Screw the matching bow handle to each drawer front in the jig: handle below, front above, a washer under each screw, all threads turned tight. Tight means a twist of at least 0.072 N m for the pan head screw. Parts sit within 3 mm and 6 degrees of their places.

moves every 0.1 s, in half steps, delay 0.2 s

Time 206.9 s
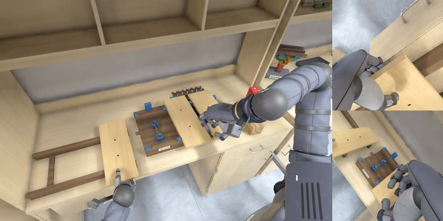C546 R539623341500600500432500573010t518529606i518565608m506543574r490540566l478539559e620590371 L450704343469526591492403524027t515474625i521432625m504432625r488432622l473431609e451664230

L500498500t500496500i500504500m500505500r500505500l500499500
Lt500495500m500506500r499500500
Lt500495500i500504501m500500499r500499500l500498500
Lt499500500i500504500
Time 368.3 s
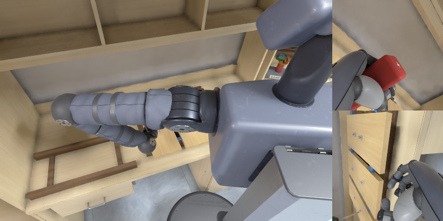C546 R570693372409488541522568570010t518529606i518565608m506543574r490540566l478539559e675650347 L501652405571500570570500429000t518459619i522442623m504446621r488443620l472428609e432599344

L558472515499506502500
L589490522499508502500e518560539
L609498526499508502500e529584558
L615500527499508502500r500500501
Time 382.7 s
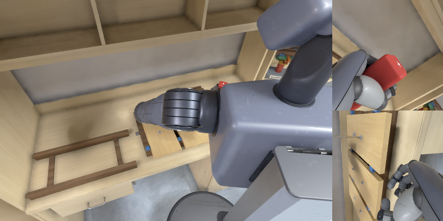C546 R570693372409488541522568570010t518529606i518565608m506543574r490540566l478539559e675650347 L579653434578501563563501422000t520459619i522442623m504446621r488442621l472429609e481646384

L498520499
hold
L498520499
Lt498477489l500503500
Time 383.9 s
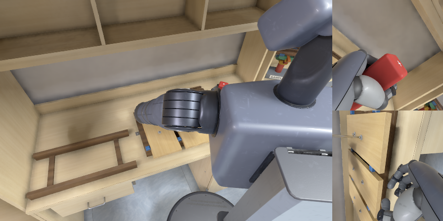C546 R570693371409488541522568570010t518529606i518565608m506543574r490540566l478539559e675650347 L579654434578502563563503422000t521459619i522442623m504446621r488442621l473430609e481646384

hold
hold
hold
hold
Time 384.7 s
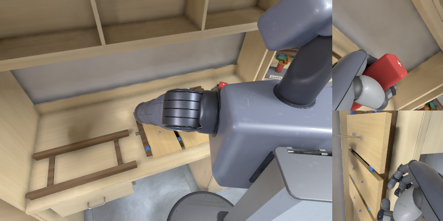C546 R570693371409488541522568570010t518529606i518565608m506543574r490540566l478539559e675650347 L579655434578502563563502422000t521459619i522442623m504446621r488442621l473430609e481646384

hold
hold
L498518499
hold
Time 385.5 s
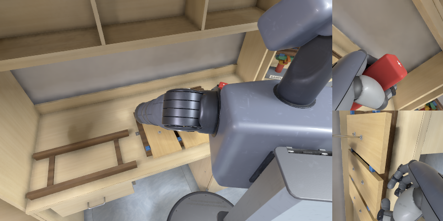C546 R570693371409488541522568570010t518529606i518565608m506543574r490540566l478539559e675650347 L579655434578502563563502422000t521459619i522442623m504446621r488442621l473430609e481646384

hold
hold
hold
L498516499
L498508499499502498500
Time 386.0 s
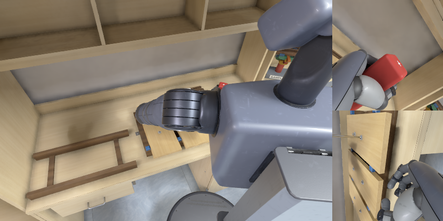C546 R570693371409488541522568570010t518529606i518565608m506543574r490540566l478539559e675650347 L579655434576502565565502424000t521459619i522442623m504446621r488442621l473430609e482647384

L498500499499500498500
L498496501501496498500
L498492501501494498500
L498488501500494500500e509498505
L497480503500494500500e508496509
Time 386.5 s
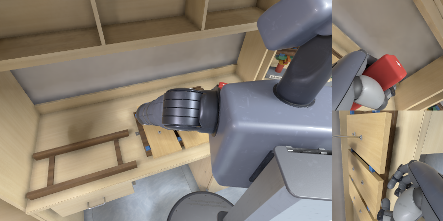C546 R570693372409488541522568570010t518529606i518565608m506543574r490540566l478539559e675650347 L579655434574502567567501426000t520459619i522442623m504446621r488442621l472429609e483648383

L495466511502498501500e498486514
L490464526499504502500
L481472559500510500500t502478489
L474492582498514499500
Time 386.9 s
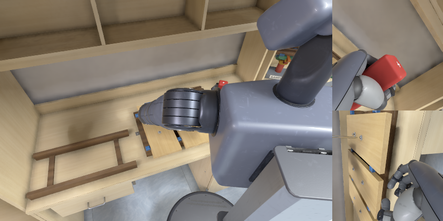C546 R570693372409488541522568570010t518529606i518565608m506543574r490540566l478539559e675650347 L578651435571501570570502429000t519459619i521442623m504446621r488442621l472429609e484647385

L474510574498512499500e467464513
L484518549499508502500e481478509
L494514521499504502500e493490504
hold
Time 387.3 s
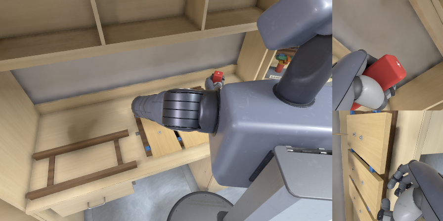C546 R570693372409488541522568570010t518529606i518565608m506543574r490540566l478539559e675650347 L573649451577500564564501423000t519459619i521442623m504446621r488442621l472429609e477639388

L499500498
L498500499
hold
hold
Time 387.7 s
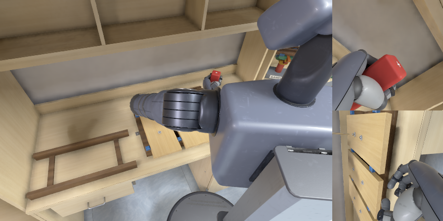C546 R570693372409488541522568570010t518529606i518565608m506543574r490540566l478539559e675650347 L573650452578501563563501422000t519459619i521442623m504446621r488442621l472429609e476638388

L502508499t503477489
L503516497
L503518497500502500500
L500514500
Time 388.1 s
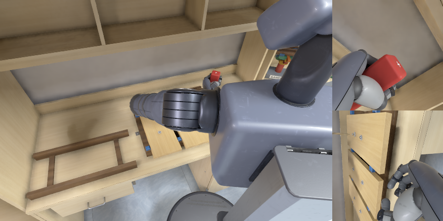C546 R570693372409488541522568570010t518529606i518565608m506543574r490540566l478539559e675650347 L573651452578501563563501422000t519459619i522442623m504446621r488442621l472429609e476639388

L500510500500500500500
L501512498
L500516500
L500518500
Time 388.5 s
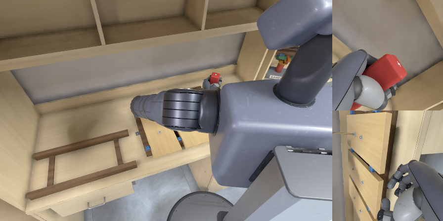C546 R570693372409488541522568570010t518529606i518565608m506543574r490540566l478539559e675650347 L573653452578500562562501422000t520459619i522442623m504446621r488442621l472430609e477640388

L498520499
hold
L498520499
hold
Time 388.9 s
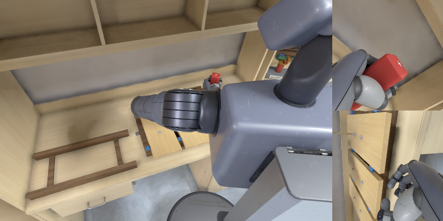C546 R570693371409488541522568570010t518529606i518565608m506543574r490540566l478539559e675650347 L573654452578501562562502422000t521459619i522442623m504446621r488442621l473430609e477640388

L500522500
hold
L498522499t498477489
hold
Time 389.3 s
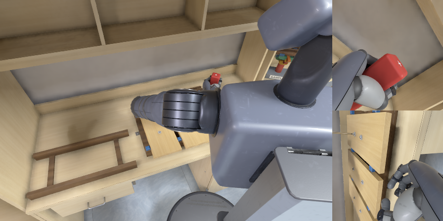C546 R570693371409488541522568570010t518529606i518565608m506543574r490540566l478539559e675650347 L573654452578501562562502422000t522459619i522442623m504446621r488442621l473430609e477640388

L498522501
hold
hold
hold
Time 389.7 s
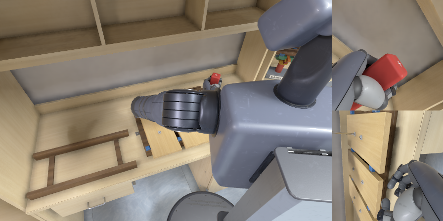C546 R570693371409488541522568570010t518529606i518565608m506543574r490540566l478539559e675650347 L574654452578501562562502422000t521459619i522442623m504446621r488442621l473430609e477640388

hold
hold
hold
hold
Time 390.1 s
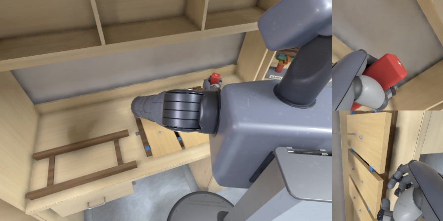C546 R570693371409488541522568570010t518529606i518565608m506543574r490540566l478539559e675650347 L574654452578501562562502422000t521459619i522442623m504446621r488442621l473430609e477640388

L498520499
hold
hold
hold
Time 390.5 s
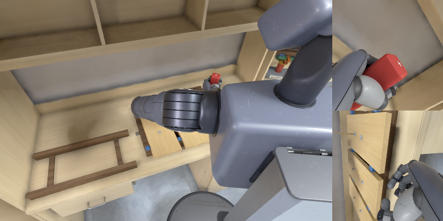C546 R570693371409488541522568570010t518529606i518565608m506543574r490540566l478539559e675650347 L574655452578501562562502422000t521459619i522442623m504446621r488442621l473430609e477640387

hold
hold
hold
hold
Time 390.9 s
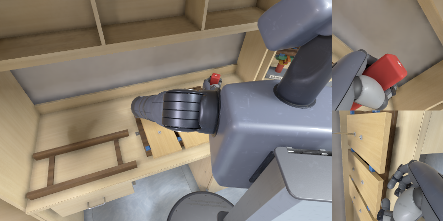C546 R570693371409488541522568570010t518529606i518565608m506543574r490540566l478539559e675650347 L573655452578501562562502422000t521459619i522442623m504446621r488442621l473430609e478640387

hold
hold
hold
hold
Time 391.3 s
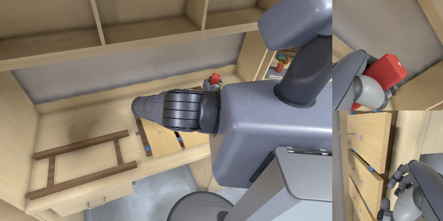C546 R570693371409488541522568570010t518529606i518565608m506543574r490540566l478539559e675650347 L574655452578501563563502422000t521459619i522442623m504446621r488442621l473430609e478641387

hold
hold
hold
hold
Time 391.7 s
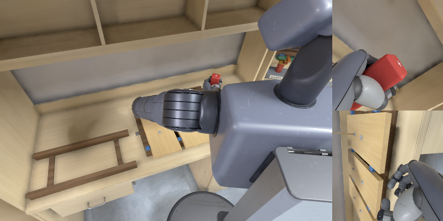C546 R570693371409488541522568570010t518529606i518565608m506543574r490540566l478539559e675650347 L574655452577501564564502423000t521459619i522442623m504446621r488442621l473430609e478641387

hold
hold
hold
hold
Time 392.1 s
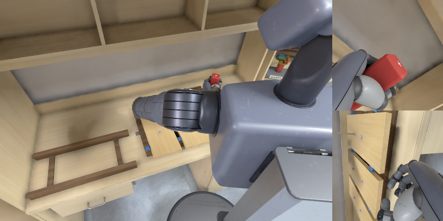C546 R570693371409488541522568570010t518529606i518565608m506543574r490540566l478539559e675650347 L573655452576501564564502424000t521459619i522442623m504446621r488442621l473430609e478641387

hold
L498514499
L498508499499502498500
L498500499499500498500
L498496499501498498500
L498494499500494500500
L498490501500492500500
L498484501501494498500t502478489e507496506
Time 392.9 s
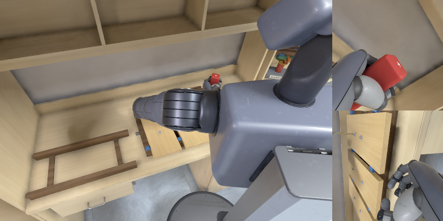C546 R570693372409488541522568570010t518529606i518565608m506543574r490540566l478539559e675650347 L573655452575501566566501425000t519459619i522442623m504446621r488442621l472429609e479642387

L497468503e499486512
L498462508499506502500
L499472525499520502500
L500486542500534500500
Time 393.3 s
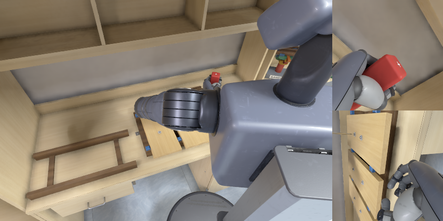C546 R570693372409488541522568570010t518529606i518565608m506543574r490540566l478539559e675650347 L573651453572500570570501428000t519459619i522442623m504446621r488442621l472429609e480641388

L499496552500546500500
L501496552500552500500
L508498536499554502500e472458511
L516500515499554502500e483472508
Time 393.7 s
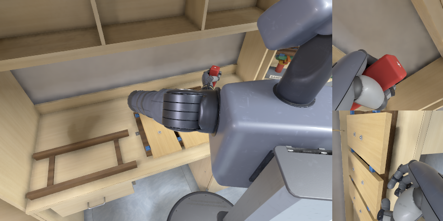C546 R570693372409488541522568570010t518529606i518565608m506543574r490540566l478539559e675650347 L573647460585499552552501415000t519459619i522442623m504446621r488442621l472429609e473634390

L526500491499552502500e491490502
L529502471499548502500e499494504
L536502456499546502500e503476518
L540500447499544502500e511452534
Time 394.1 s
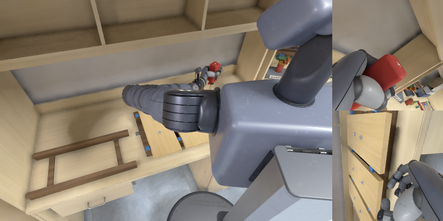C546 R570693372409488541522568570010t518529606i518565608m506543574r490540566l478539559e675650347 L578647462599499512512502401000t519459619i522442623m504446621r488442621l472429609e469628392

L538500449499540502500
L531500457499532502500
L519500472498522501500
L508498488
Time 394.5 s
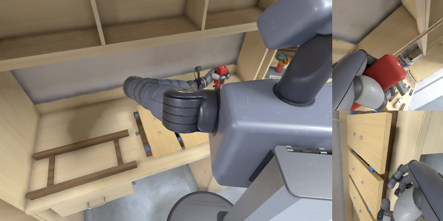C546 R570693372409488541522568570010t518529606i518565608m506543574r490540566l478539559e675650347 L585647451599500485485502401000t519459619i522442623m504446621r488442621l472429609e471621397

Lt503478489
hold
hold
L518500495502500501500
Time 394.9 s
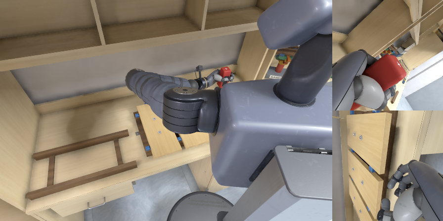C546 R570693372409488541522568570010t518529606i518565608m506543574r490540566l478539559e675650347 L588647448597500475475501403000t520459619i522442623m504446621r488442621l472429609e473616401

L543500489
L572500483
L591498481
L602500478500498500500
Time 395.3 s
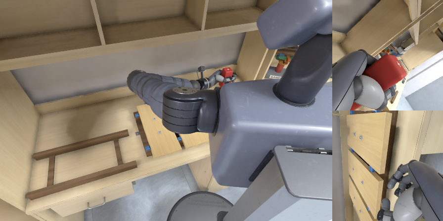C546 R570693372409488541522568570010t518529606i518565608m506543574r490540566l478539559e675650347 L592648447597500475475501403000t520459619i522442623m504446621r488442621l472429609e476619401

L605502476e577564493
L600502477e580560490
L595500480502500499500
L575508484
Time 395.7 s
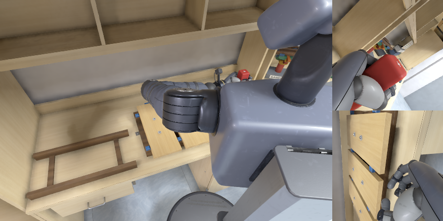C546 R570693372409488541522568570010t518529606i518565608m506543574r490540566l478539559e675650347 L612648442597499476476501403000t520459619i522442623m504446621r488442621l472429609e490631401

L551518490
L526526495
L509528498
L499524502
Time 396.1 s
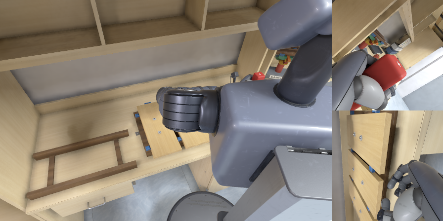C546 R570693372409488541522568570010t518529606i518565608m506543574r490540566l478539559e675650347 L629650439597499475475503403000t520459619i522442623m504446621r488442621l472429609e504638399

L498520499
L498516499
L501516498
L500510500
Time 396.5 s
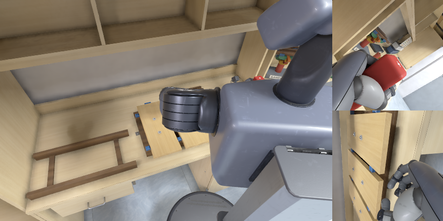C546 R570693372409488541522568570010t518529606i518565608m506543574r490540566l478539559e675650347 L630656439597499476476503403000t520459619i522442623m504446621r488442621l472429609e507638400

hold
hold
L500500500
hold
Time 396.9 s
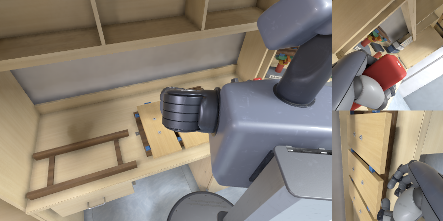C546 R570693372409488541522568570010t518529606i518565608m506543574r490540566l478539559e675650347 L630658439597499476476503403000t520459619i522442623m504446621r488442621l472429609e507638400

hold
L500506500
L500518500
L501532498
L501540498
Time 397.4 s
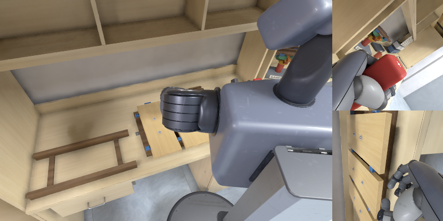C546 R570693372409488541522568570010t518529606i518565608m506543574r490540566l478539559e675650347 L630659439597499476476503403000t520459619i522442623m504446621r488442621l472429609e508638400

L500540500500498500500t504478490i498515495
L500536500
L501528498
L499524498t504479491i500514495
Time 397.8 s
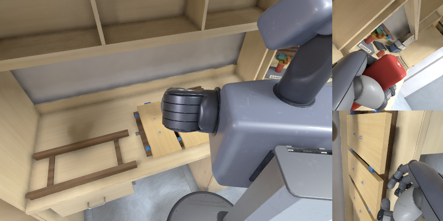C546 R570693372409488541522568570010t518529606i518565608m506543574r490540566l478539559e675650347 L630668439597499476476503403000t520459619i520442622m504446621r488442621l472430609e512639399

L501516498498500499500t502490496i500507498l501501500
Lt501500500i500499500l500499500
L501500498t500501500i500498500m500498500r500498500l500498500
Lt500502500i500498500m500497500r500496500l500497500
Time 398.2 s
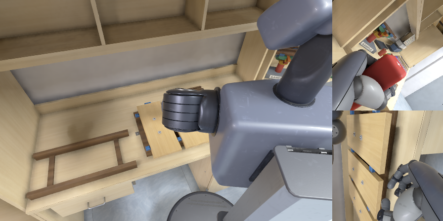C546 R570693372409488541522568570010t518529606i518565608m506543574r490540566l478539559e675650347 L630672439597498476476503403002t519460619i520441622m504446621r488442621l471429609e514640398

Lt501503500i500497500m500495500r500495500l501497500
Lt499512502i500489502m500487502r500487500l500492500
Lt497527504i500476502m500479503r500481501l501483500
Lt497530504i501474502m500476504r500476501l501483499
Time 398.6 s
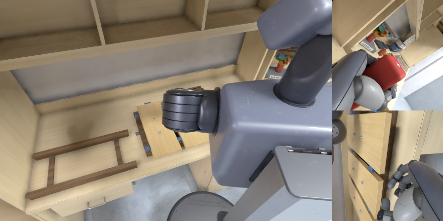C546 R570693372409488541522568570010t518529606i518565608m506543574r490540566l478539559e675650347 L630671438597498476476503403013t519465620i520435623m504439622r488436621l471424609e514640398

Lt498521502i501484501m500480502r500482500l502492499
Lt499510501m500488501l501499499
Lm500494500
Ll500499500
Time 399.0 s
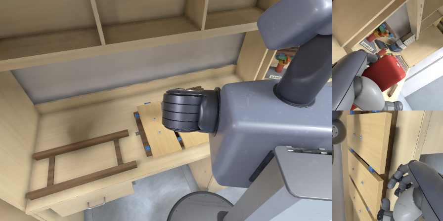C546 R570693372409488541522568570010t518529606i518565608m506543574r490540566l478539559e675650347 L630671439597498476476503403065t516493624i521411625m504415625r488412622l473409608e513640398

Lt499501500
hold
hold
hold
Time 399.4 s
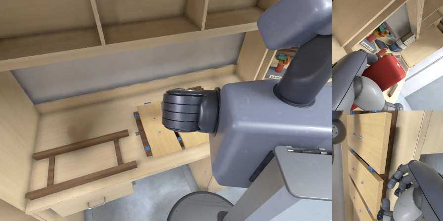C546 R570693372409488541522568570010t518529606i518565608m506543574r490540566l478539559e675650347 L630671439597498476476502403070t515496625i521411625m504411625r487411622l473408608e513640398

hold
L476500505
L450500513
L435500516
L433498514e449478510
L432494505
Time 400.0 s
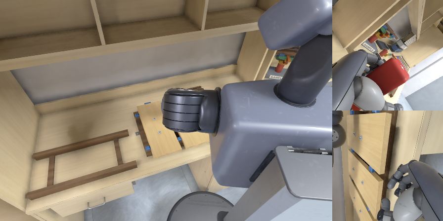C546 R570693372409488541522568570010t518529606i518565608m506543574r490540566l478539559e675650347 L625672440597499476476502403070t515496625i521411625m504411625r487411622l473408608e509639399

L432486497
L436480485
L445476480
L468484487
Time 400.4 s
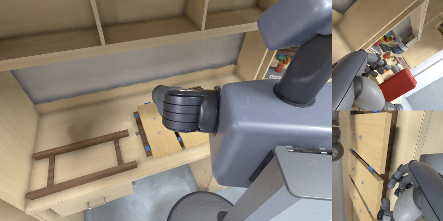C546 R570693372409488541522568570010t518529606i518565608m506543574r490540566l478539559e675650347 L611670441597498476477502403070t515496625i521411625m504411625r488411622l473408608e497636400

L491494495
hold
hold
hold
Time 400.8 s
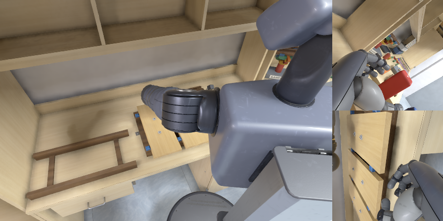C546 R570693372409488541522568570010t518529606i518565608m506543574r490540566l478539559e675650347 L603667439597498476477503403070t515496625i521411625m504411625r488411622l473408608e488634398

hold
hold
L500500500
hold
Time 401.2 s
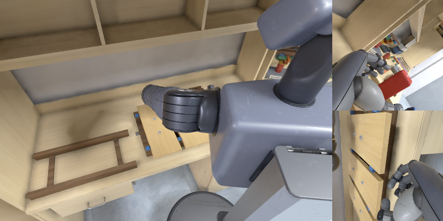C546 R570693372409488541522568570010t518529606i518565608m506543574r490540566l478539559e675650347 L603667439597498476476503403070t515496625i521411625m504411625r488411622l473408608e488634398

hold
hold
hold
hold
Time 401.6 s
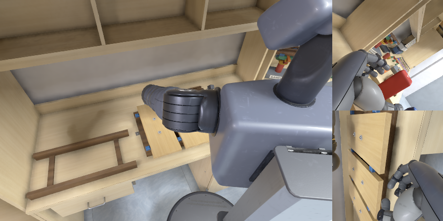C546 R570693372409488541522568570010t518529606i518565608m506543574r490540566l478539559e675650347 L603667439597498476476503403070t515496625i521411625m504411625r488411622l473408608e488634398

hold
hold
hold
hold
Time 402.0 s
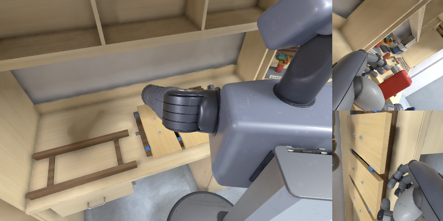C546 R570693372409488541522568570010t518529606i518565608m506543574r490540566l478539559e675650347 L603667439597498476476503403070t515496625i521411625m504411625r488411622l473408608e488634398

hold
hold
hold
hold
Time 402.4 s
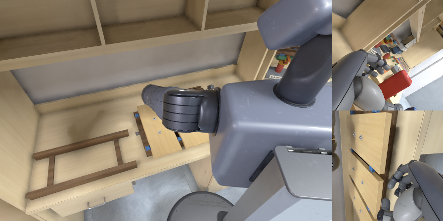C546 R570693372409488541522568570010t518529606i518565608m506543574r490540566l478539559e675650347 L603667439597498476476503403070t515496625i521411625m504411625r488411622l473408608e488634398

done
